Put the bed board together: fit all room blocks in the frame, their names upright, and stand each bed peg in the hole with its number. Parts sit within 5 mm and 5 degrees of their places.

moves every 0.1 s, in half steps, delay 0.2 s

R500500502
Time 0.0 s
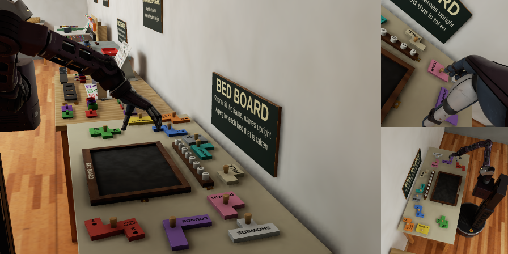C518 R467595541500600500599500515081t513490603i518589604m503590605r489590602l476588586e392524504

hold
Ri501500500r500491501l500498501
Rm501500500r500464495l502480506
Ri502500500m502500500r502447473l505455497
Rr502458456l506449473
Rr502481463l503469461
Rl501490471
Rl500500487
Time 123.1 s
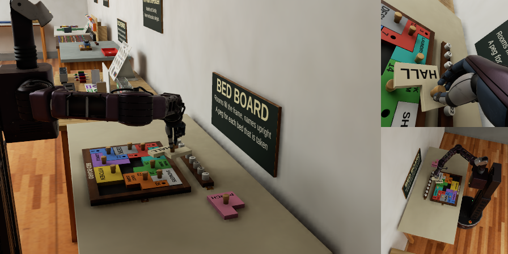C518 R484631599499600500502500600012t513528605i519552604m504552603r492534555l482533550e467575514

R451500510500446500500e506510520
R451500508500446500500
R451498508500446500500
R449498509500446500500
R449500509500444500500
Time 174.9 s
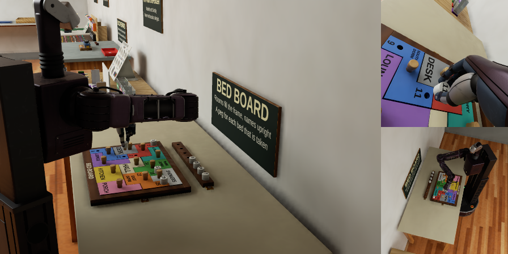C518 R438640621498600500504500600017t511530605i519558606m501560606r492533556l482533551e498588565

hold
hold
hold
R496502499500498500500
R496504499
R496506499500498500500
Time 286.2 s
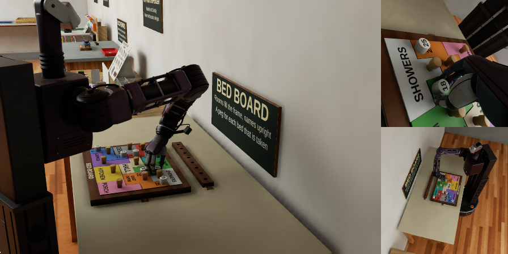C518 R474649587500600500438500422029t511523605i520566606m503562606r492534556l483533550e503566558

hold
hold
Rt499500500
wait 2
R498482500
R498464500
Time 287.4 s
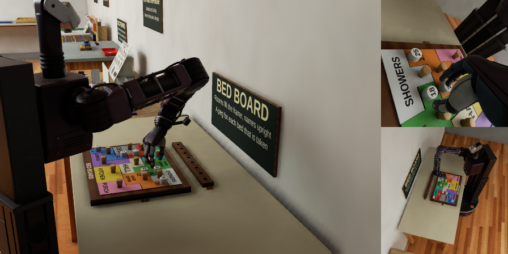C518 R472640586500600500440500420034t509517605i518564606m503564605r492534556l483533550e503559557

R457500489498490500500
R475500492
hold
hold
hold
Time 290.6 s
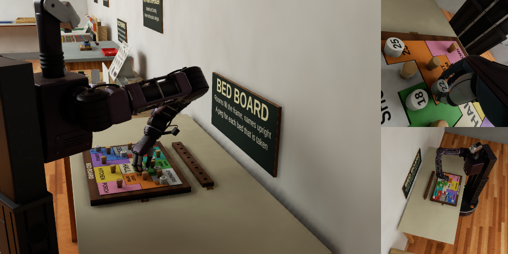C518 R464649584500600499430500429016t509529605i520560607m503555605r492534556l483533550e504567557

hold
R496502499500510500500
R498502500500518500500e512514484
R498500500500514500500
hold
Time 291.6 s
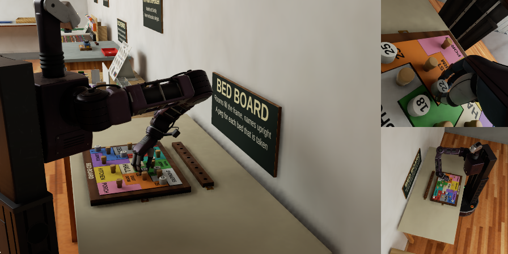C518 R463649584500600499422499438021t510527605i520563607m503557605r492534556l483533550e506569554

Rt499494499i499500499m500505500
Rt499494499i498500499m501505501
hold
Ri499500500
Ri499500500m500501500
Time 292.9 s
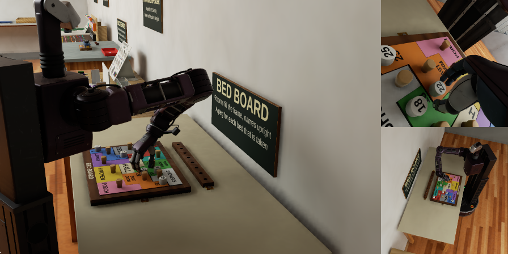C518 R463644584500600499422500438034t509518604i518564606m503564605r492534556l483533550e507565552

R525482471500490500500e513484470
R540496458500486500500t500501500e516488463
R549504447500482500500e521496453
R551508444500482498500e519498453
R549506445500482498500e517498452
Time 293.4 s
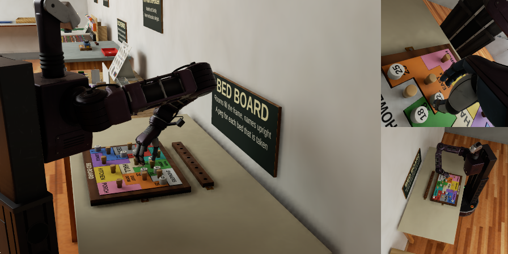C518 R470638577500600500427500431034t509518604i518564606m503564605r492534556l483533550e511561543

R541504456498484498500e513498462
R527502469498490500500e508498473
R511502486
R501500496500498500500
hold
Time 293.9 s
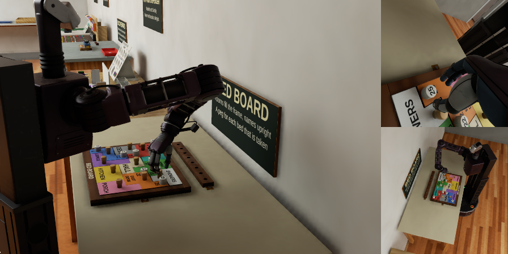C518 R481640566500600500436500423034t510518604i518564606m503564605r492534556l483533550e514561535

hold
R498518502
R497536503500500498500
R497542503
R498536502
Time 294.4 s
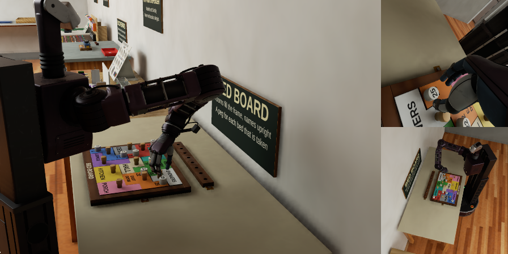C518 R481642565500600500437500422034t510518604i518564606m503564605r492534556l483533550e514563536

R496522499
hold
R498500500
hold
Rt501506500i500495500m500496500
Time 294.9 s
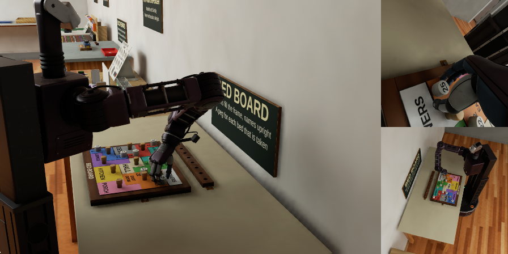C518 R481649566501600500437500422034t510518604i518564606m503564605r492534556l483533550e514567537

Rt500508500i502497501m499497501
Rt500508500i502496500m499496500
Rt501508500i501495500m500495500
Rt501509499i500495499m500495499
Rt502511498i499495499m500495499
Rt502512497i499495499m500495499
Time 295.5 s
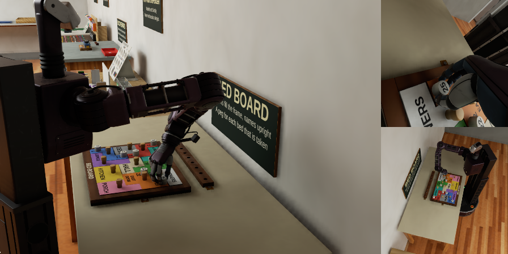C518 R481649566501600500437501422020t510527605i519560606m503559606r492534556l483533550e514567537

Rt502512497i499494499
Rt502512497
hold
hold
R498500500500510500500
R498500500500520500500
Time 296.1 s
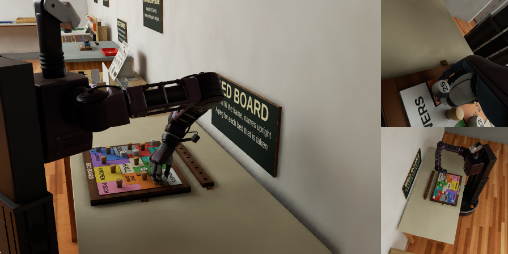C518 R481649566501600500437501422017t510529605i519561606m502557606r492534556l483533550e514567537

R498500500500520500500e502498492
R498500500498514500500
hold
hold
Rt500496500i500503500m500504500
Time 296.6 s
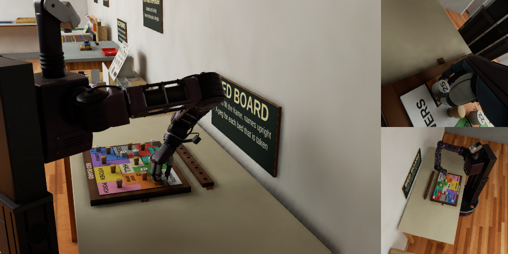C518 R481649566501600499427500431017t510529605i519561606m502558606r492534556l483533550e514566535

Rt500494500i500505500
Rt501494500m500503499
R496500501t500493500i500502500m500504500
Rt499494499i499500499
Rt498495499m501502500
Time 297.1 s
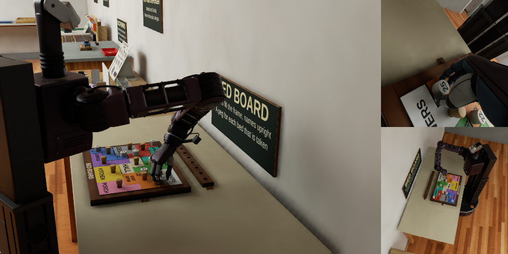C518 R481649566501600499427500431027t511524605i519565606m502561605r492534556l483533550e514567535

Rm501501500
Ri499500500
hold
hold
R498482500t504486501i502510500m502511500
R498460500t504482501i502514500m502515500
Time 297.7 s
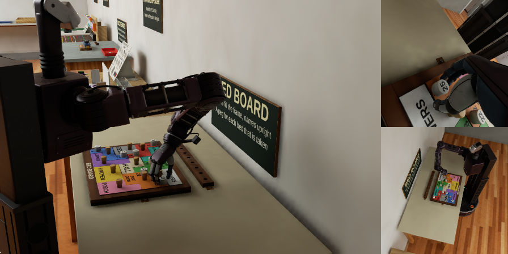C518 R481649566501600499427500431034t509518604i518565605m503564606r492534556l483533550e514567535

R500434500500504500500t503485500
R503418503500508500500e498450471
R509418506500520500500
R517430508500534500500
R523440509500544500500
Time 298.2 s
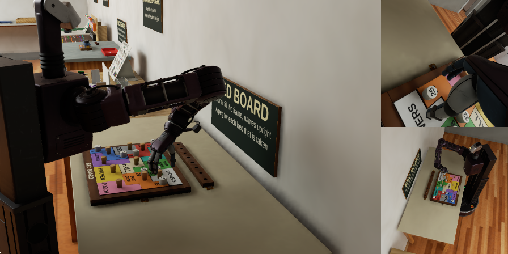C518 R482634566501600500424500435065t512501605i519578606m505579606r492534556l483533550e514557529

R526448512500548500500
R526454514498550500500e499480459
R526460512498552500500e498484463
R526462512500552500500e496486460
R528464512500550498500
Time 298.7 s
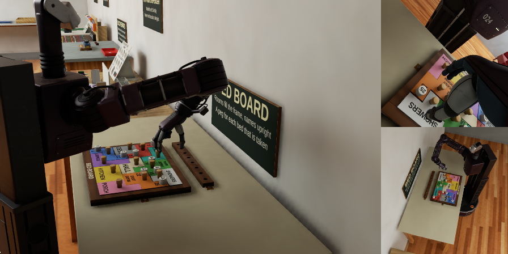C518 R489620569500600499404500471066t512500605i519578606m505579606r492534556l483533550e514552517

R526464512500550498500
R526464512500550500500e501506459
R526466512500550500500
R526466512500550500500
R526464512500550500500e498508465
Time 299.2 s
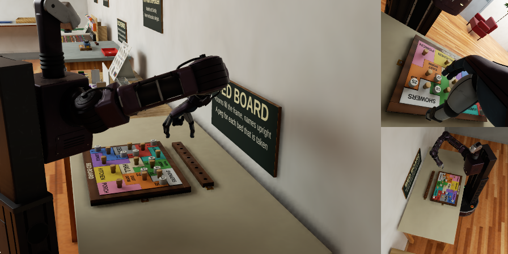C518 R496610572500600499402500517066t512500605i519578606m505579606r492534556l483533550e514551507

R526464512500550500500
R524468511500546500500e498508471
R520470511500542500500e497506475
R515480507500530500500
R509486506500520498500
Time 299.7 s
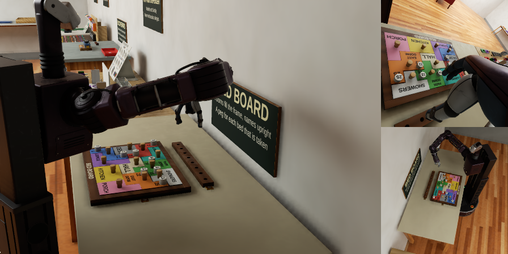C518 R503601575499600499419500558066t512500605i519578606m505579606r492534556l483533550e513553499

R503492503
hold
R498500502500500500500
R498500502
hold
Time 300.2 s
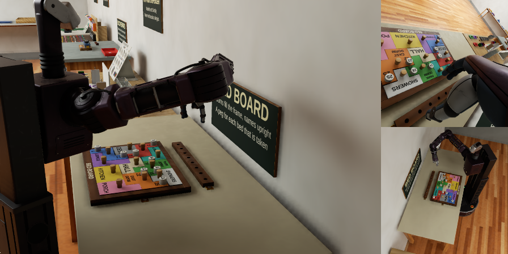C518 R506599576500600499427500568066t512500605i519578606m505579606r492534556l483533550e513552498

hold
hold
hold
hold
hold
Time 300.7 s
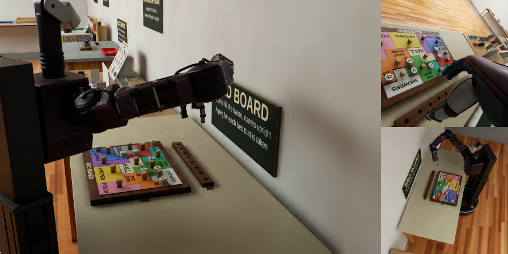C518 R506599576499600499427500568066t512500605i519578606m505579606r492534556l483533550e513552498

hold
hold
hold
hold
hold
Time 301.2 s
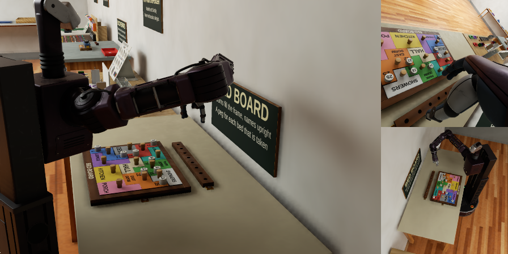C518 R506599576499600499427500568066t512500605i519578606m505579606r492534556l483533550e513552498

done
